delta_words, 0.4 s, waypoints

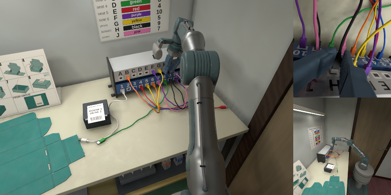R 96 587 869, -26 97 0, -91 -25 -33, 12. Base. Camera 724, -1 67 75, 100 2 0

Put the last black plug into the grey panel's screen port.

R left 1 away 3 tipaway 0 close 6 B500500500
